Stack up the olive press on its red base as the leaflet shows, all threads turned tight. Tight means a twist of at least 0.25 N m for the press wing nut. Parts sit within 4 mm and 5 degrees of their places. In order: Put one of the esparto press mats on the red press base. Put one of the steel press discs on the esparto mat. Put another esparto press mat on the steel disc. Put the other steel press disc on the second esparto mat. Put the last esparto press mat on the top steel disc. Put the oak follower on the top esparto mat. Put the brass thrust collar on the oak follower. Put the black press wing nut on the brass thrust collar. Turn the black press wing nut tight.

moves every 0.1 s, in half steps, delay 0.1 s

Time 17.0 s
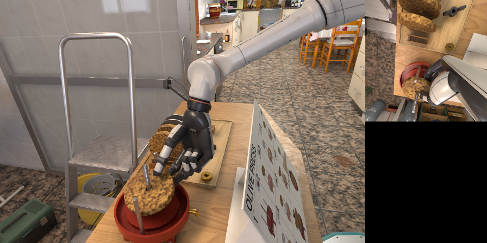C528 R481608375441547435532588535030t521541676i534593678m509593678r486559585l468558577e610510395

R499518498520500483500i500498500r500497505l501499503
R504514501515500486500l501500503
R511506512509502492500r500500503
R518500518r500501502
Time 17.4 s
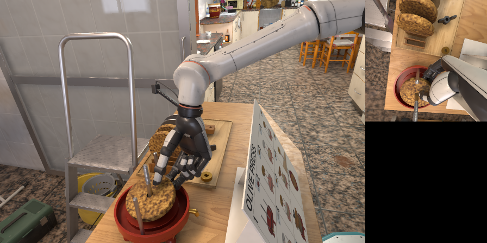C528 R481613376447563442542578546029t521541677i533592678m509592678r486555591l470556583e604516391

R519496520r500501502
R518496518r500501502l500499501
R512498510
hold
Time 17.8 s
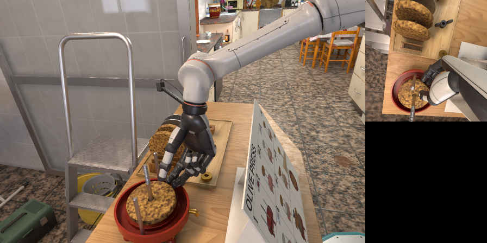C528 R485613380447563443543578546029t521541677i533592678m509592678r486556593l470555585e606513392

hold
R515476526513498500500t500506500i500495500m500494499
R530454551523496499500
R537442572530496499500t500506500i500495500m500495500
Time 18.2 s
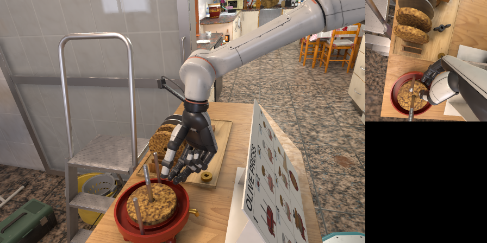C528 R487610383448566446542575551023t521544677i533589678m509588678r486557594l469555585e608512392

R536450582532498497500t501504499i500498500m500499500
R532456589534496498500t501511496i499495498m499495498r499501497l501501497
R531460591534496498500t500501500i500499500m500499500r499500500l501500500
R529462597534496498500t500497501r500500501
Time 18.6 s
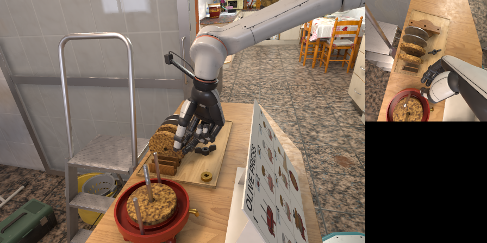C528 R494600402450578461541560569009t522553675i533584677m509583677r486557592l470556583e615504393

R529466599534496498500i501501501
R526474600534494498500
R522478599536494498500
R519486602536494498500
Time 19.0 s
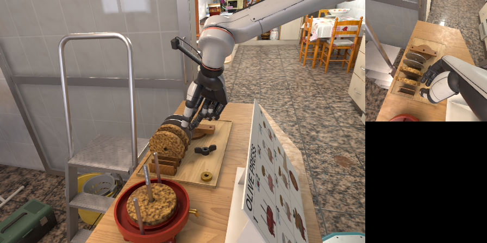C528 R500594424453586479537541583015t522548676i534584678m509584678r486557594l470555585e621499395

R515492603536494498500
R510506603536492498500
R504520597536492498500
R494534575530492499500
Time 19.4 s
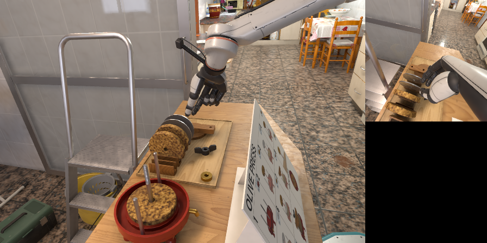C528 R502594447455589498532518593015t522548676i534584678m509584678r486557594l470555585e622499398

R489538551523494501500
R492526525514498502500
R498510508
hold
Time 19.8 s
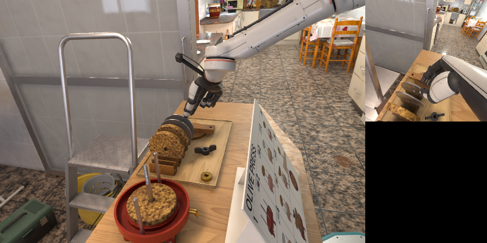C528 R500601457455589508527505596015t522548676i534584678m509584678r486557594l470555585e618502400

hold
hold
R495510503
R486522506
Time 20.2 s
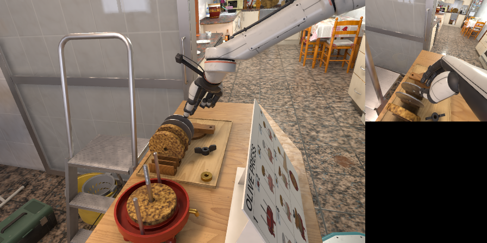C528 R500601457455589509528505596015t522548676i534584678m509584678r486557594l470555585e617503400

R481528507
R484522506500500500500
R493510502
hold
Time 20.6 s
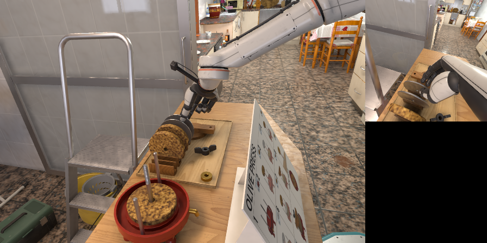C528 R496607459455589509528505596015t522548676i534584678m509584678r486557594l470555585e613507401

R504498501
hold
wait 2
R502500501t500505500i500495500m500495500
hold
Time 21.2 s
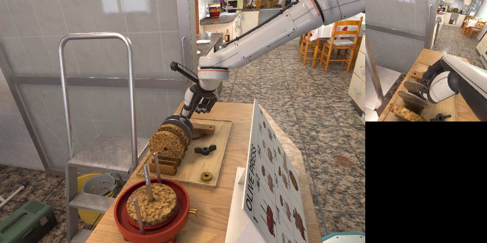C528 R496607459455589509528505596015t522548676i534584678m509584678r486557594l470555585e613507401

R500500500t500505500i500495500m500495500
Rt500499500i500495500m500495500
R502500501i500495500m500495500
R502500501t499500500m500498500
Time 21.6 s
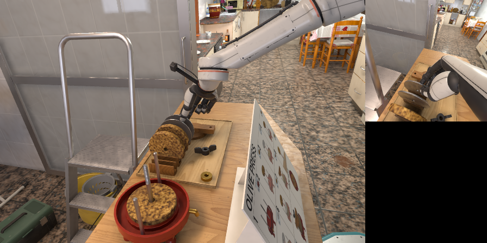C528 R496607459455589509528505596004t522552677i534577678m509577678r486557594l470555585e612508401

Rt501513497i498495498m499496498r500501498l500501498
R502500501t502525492i497491496m499491495r500500496l501500496
R502500501t504532487i496486493m499486492r500500496l501500496
Rm499486492r500500496l501501496
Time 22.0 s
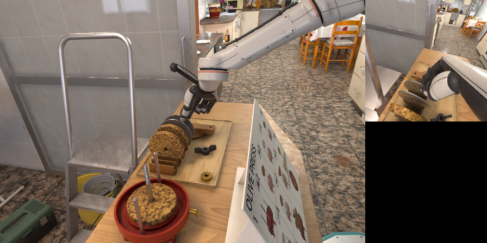C528 R496608459455589509528505596000t521555676i533575678m509575678r486557591l470556582e612508401

Rt503530488i497485494m498485492r500500496l501501496
Rt503529488r500500496
R502494501r499501496l500501497
R502470501r499501496l500501497
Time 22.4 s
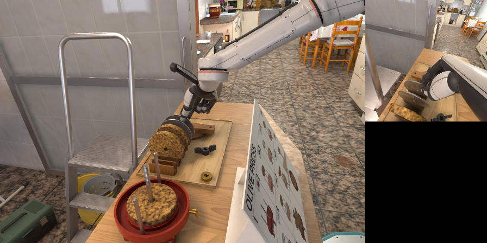C528 R496608459455589509528504596000t521556676i533575678m509575677r487557586l471556578e612508401

R502440501
R502412501498500501500r500501496l500501497
R504400499493500502500
R505396497484500506500
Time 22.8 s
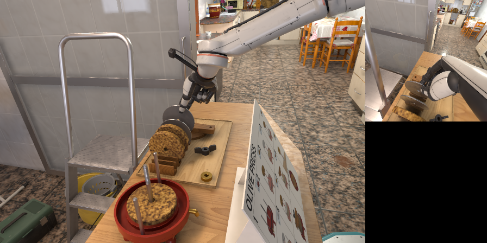C528 R496595459455589508528506596000t521556676i533575678m508575677r486558582l469558574e615505400

R504392495472498508500r499502499l500501499
R503394484460498513500
R500404471451498517500
R498426458444496519500r500502499
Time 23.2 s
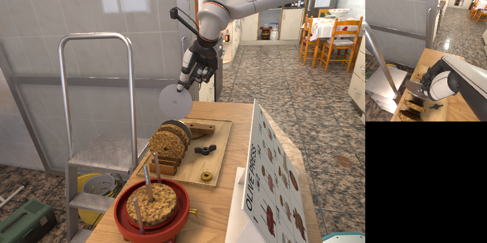C528 R495573454449585487527530592000t521556676i533575678m508575677r485560580l469559573e622499402

R497446449440496519500
R495466440437496521500
R493480435439496521500
R494496429440496519500
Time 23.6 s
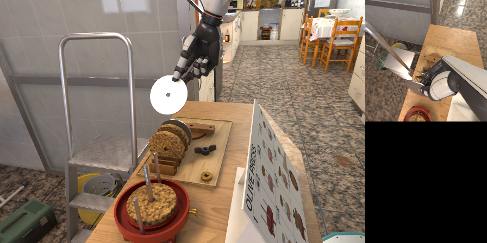C528 R493563440439564454519569570000t521556676i533575678m508575677r486561579l469559572e627497406

R494508423440496519500
R491520418442496518500
R491530414444498519500
R491538412447498517500
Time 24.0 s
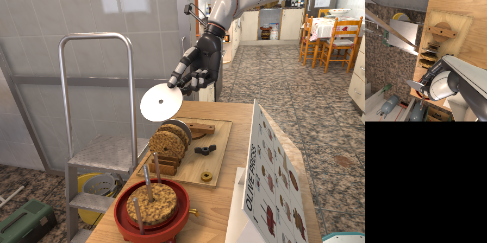C528 R490564421433530432507593535000t521555676i533575678m508575677r486561579l469559572e628496409

R491544407449498516500m499486493
R491548407456498514500
R491552405463498512500
R491554407475500507500
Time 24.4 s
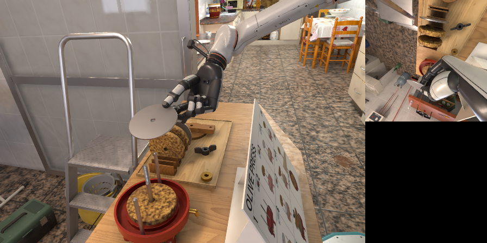C528 R486572400432498426496600502000t521555676i533575678m508575677r486561579l469559572e625499408

R490552409486500504500
R492546416
R496538432
R499522462
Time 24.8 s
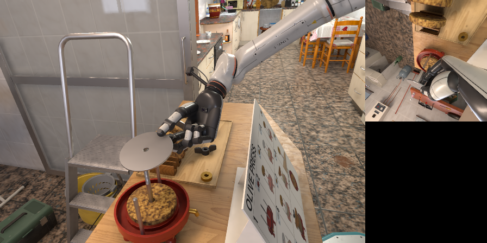C528 R483582381433490426493600493000t521555676i533575678m508575677r486561579l469559572e619502404

hold
hold
hold
R504498501498500501500
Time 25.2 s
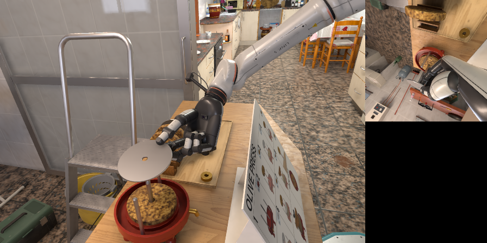C528 R483585378433491427493600493000t521555676i533575678m508575677r486561579l469559572e618503402

Rt502531487i497485493m500487494
hold
hold
hold
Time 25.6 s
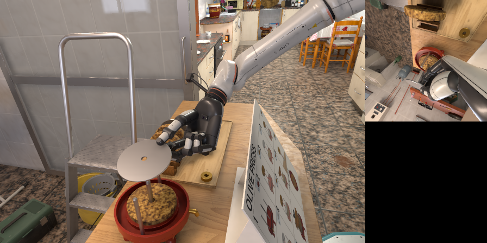C528 R483585378433490427493600493000t521555676i534574677m510575677r486561579l469559572e618503402

R501506504
R498518508
R498524506
R501522502
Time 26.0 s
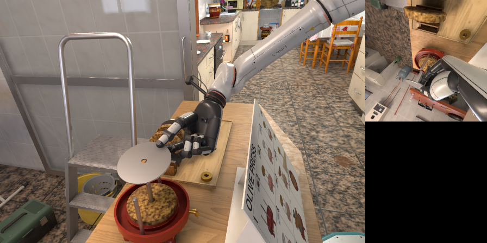C528 R483588379433490427493600493000t521555676i534574677m510575677r486561579l469559572e617504403

R504520501
R504520501
R504514501
hold
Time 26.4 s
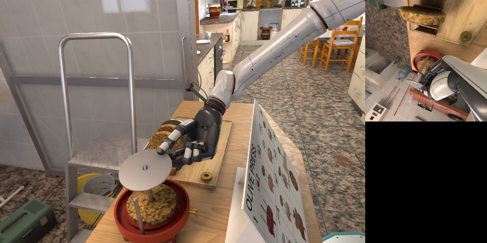C528 R483593378433490426493599493000t521555676i534574677m510575677r486561579l469559572e614506404

hold
R502500501506500494500t502524491i497490496m498490495
R503506497514500488500t501508498i499496499m499496499
R502508492520500483500t500499500i500501500m500501500
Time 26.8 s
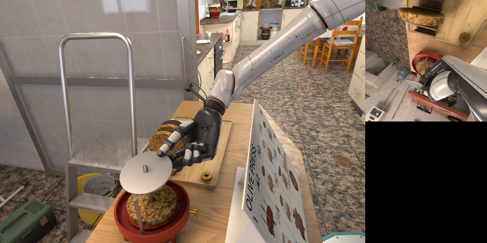C528 R483595378433495426497600496000t521555676i534575677m509575677r486561579l469559572e614506403

R502512492523502480500t500499500i500501500m501501500
R500514492523502478500t500499499i500502499m501502499
R497518491523500478500i500502500m500503500
R495518490525500478500t500495500i500506500m500507500r500499502l500499502
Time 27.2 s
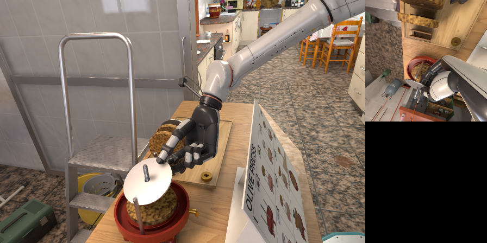C528 R483599377433518428512598513004t521552676i534577677m510577677r486561579l469559572e615505400

R496520493526500477500t500490500i500513500m499512500r500500505l500500504
R498520491526500477500t500492500i501515500m499510500r500498505l500499505
R498522493526500477500i499512500r500497509l501497508
R496520493526500477500i499507500m500502500
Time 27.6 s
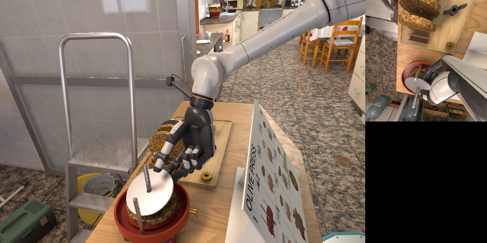C528 R482605376439543433529590532026t521543676i535592677m509590678r486559585l468558577e612508395

R497520495523500478500i499499500r500501505l501499503
R502516499520500483500i500495501m500498500r500500503l501500502
R507514504514502488500m499497500r500500503l501500502
R512508510i500495500r500499502
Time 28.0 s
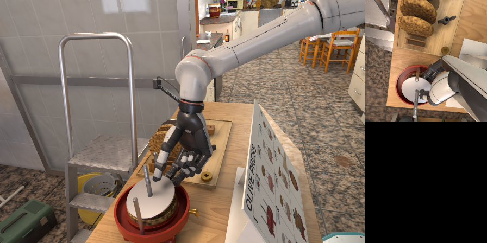C528 R482610376447561442541579545029t521543676i534593678m509592678r486558592l469556583e606514391

R516506515i500496499m499497499
R519504518m500497499
R518504518
R512502510
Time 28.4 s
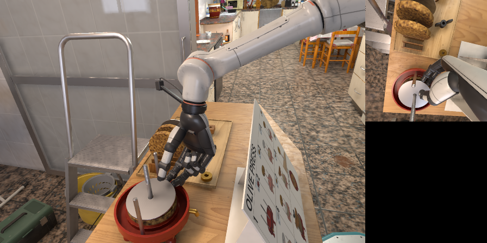C528 R485612379447563443543578546026t521543676i534589678m508590678r486557593l470556584e606513391

Ri500501500m501500500
R504500501m500501500
hold
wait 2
R518470522501482504500t500501500m500499500
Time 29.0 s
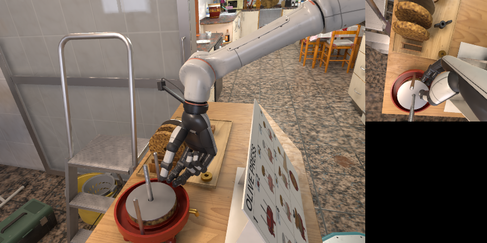C528 R485612380447563443543578546026t521543676i534590678m509590678r486557593l470556584e607513392

R533442543503464509500t501505499i499498500m500497499r500500498l500500499
R536430553504454514500t500501500i499500500m500499500r500499500l500500501
R532440545504450514500t500499500m500501500r500500501
R527446542504446514500
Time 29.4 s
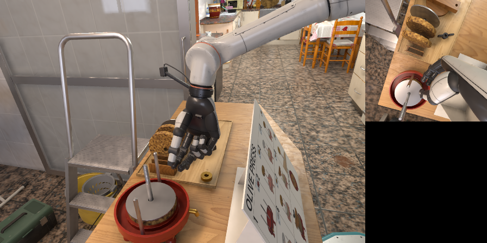C528 R491603386457561434526579555021t522546676i533589678m509588677r486557592l469556584e613507396

R522450538506446516500i501500500
R517456534507446519500
R514460529507446519500
R513464527506444521500
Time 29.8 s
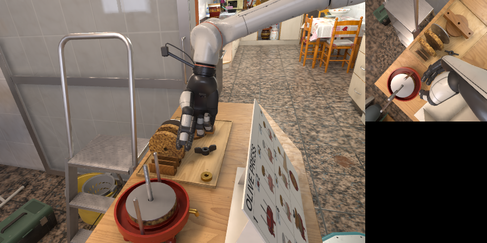C528 R497592394480560423492578563025t521543676i534590678m509590678r486557594l469556585e616504401

R510468524508444521500
R508472523510442524500
R506474521509442526500
R505476518511442526500
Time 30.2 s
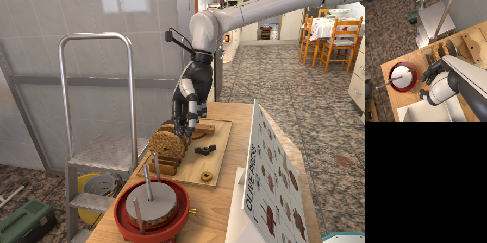C528 R499585399504564423454569555025t521543676i534590678m509590678r486557594l469556585e616505405

R504478516511440526500
R502480515512440529500
R502484515514440531500
R502486513515440532500
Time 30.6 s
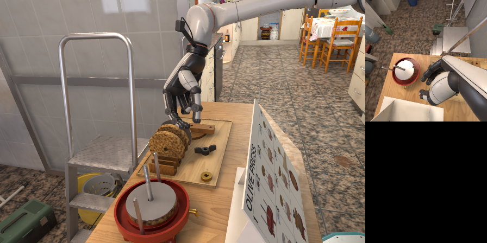C528 R501582403523573436421553531025t521543676i534590678m509590678r486557594l469556585e614508407

R502490513517442532500
R500492513517442534500
R501496511519440535500
R499500510521442536500
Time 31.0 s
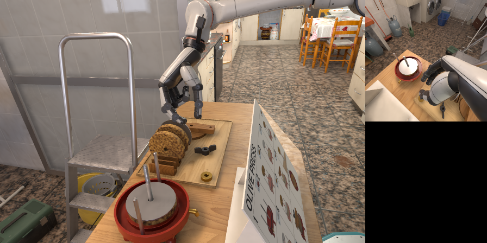C528 R501580407528586459404529495025t521543676i534590678m509590678r486557594l469556585e613509408

R499504510521444536500
R498508512522446536500
R496512513523446534500
R496518513523448534500
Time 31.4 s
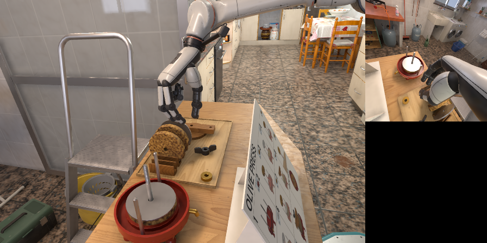C528 R499582411516598485411507456025t521543676i534590678m509590678r486557594l469556585e615507408

R495522515525450535500
R494526519525452535500
R492532519526454533500
R489542522526456533500
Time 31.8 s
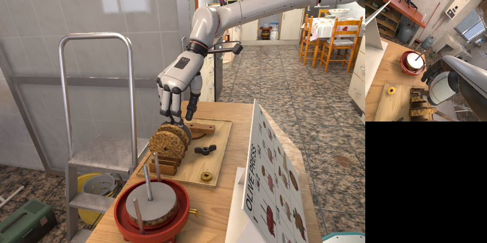C528 R496587415491599506434498425025t521543676i534590678m509590678r486557594l469556585e617505408

R488546526526458531500
R487548528523464528500
R486548525518472522500
R491528516511484512500
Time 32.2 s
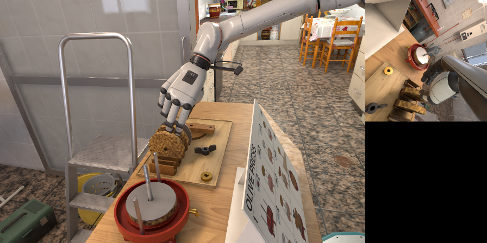C528 R491597421465592517461502408025t521543676i534590678m509590678r486557594l469556585e616506409

R498508506
hold
hold
hold
R497512503
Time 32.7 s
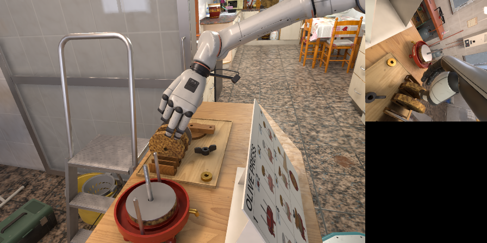C528 R489601423459589519468505406025t521543676i534590678m509590678r486557594l469556585e615508410

R489526507
R485532508499498502500
R488524507
R494512505
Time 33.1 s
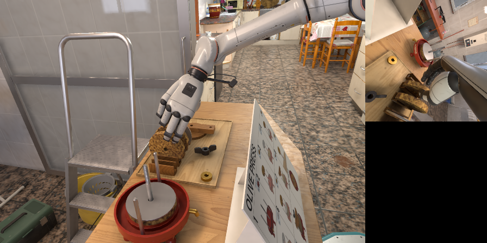C528 R487606424459589519468505405025t521543676i534590678m509590678r486557594l469556585e612511412

hold
hold
hold
R502500501t500501500i500498500m500498500
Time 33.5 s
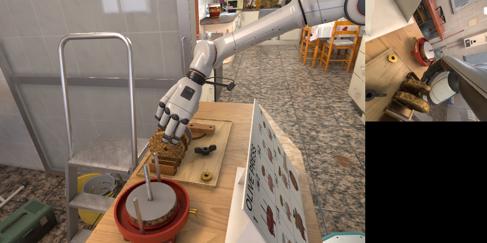C528 R486608425458589518468505405025t521543676i534590678m509590678r486557594l469556585e611513412

Rt500504500i500496500m500496500
R502500501i500496500m500496500
R502500501i500496500m500496500
Rt500503500i500496500m500496500
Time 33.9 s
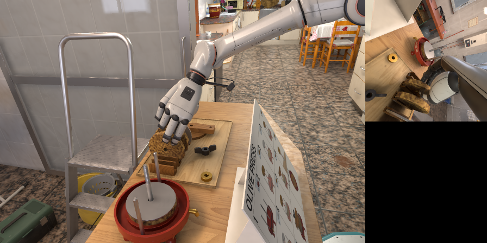C528 R486608425458589518468505405018t521547676i534586678m509586678r486557594l469556585e611513412

R501500502t500500501i500495500m500496500
Rt500499500i499500500m501500500
R502500501t501511497i499496499m500496498r500500498l501500498
Rt502524492i498491497m499491496r500500496l501500496
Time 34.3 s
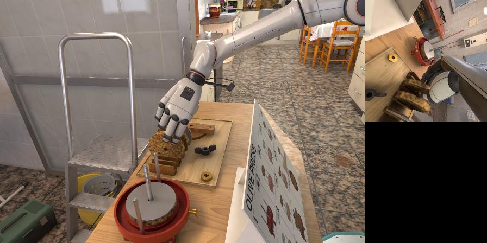C528 R486608425458589518468505405016t521546677i534583678m509583678r486557594l469556585e611513412

Rt503532488i497486494m499486493r500500496
Rt503529489i497486494r500500496l501501496
Rt503529489i497484494m499485493r500500496l501501496
Rm499486494r500500496
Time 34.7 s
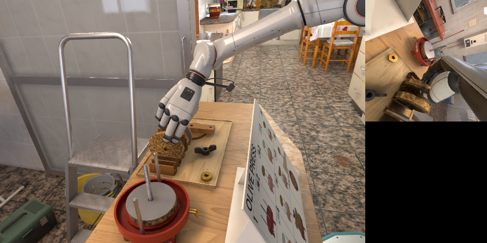C528 R486609425458589518468505405011t521550676i533582677m509582677r486557589l470557580e611513412

Rr500501496l500501497
Rr500501496l500501497
hold
Rr499501496l500501497
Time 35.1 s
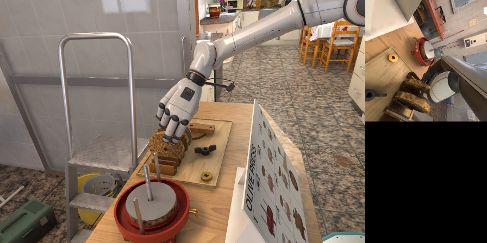C528 R486609425458589518468504405011t521550676i533582678m509582677r486558584l470558576e611513412

R502494501
R502470501
R502440501r500502499l500501499
R502414501497504497500
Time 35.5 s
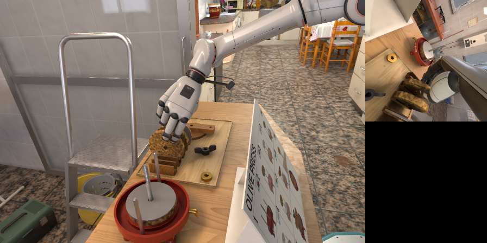C528 R486605425458589518468505405011t521550676i533582678m509582677r486559581l469559573e611513412

R502410501492510493500
R500412500479524485500i498485494r499502499
R498416499467538477500
R494430498462544474500
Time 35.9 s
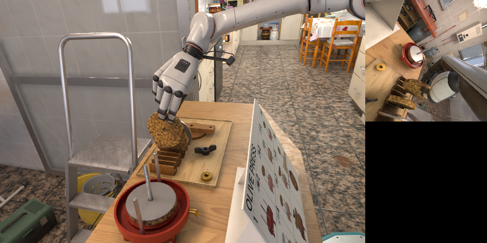C528 R486586425468594513456497410011t521550676i534582678m509582677r486561580l469560573e613510412

R494444498461546471500
R497456497463544472500
R497464495462544474500
R496470493461546471500
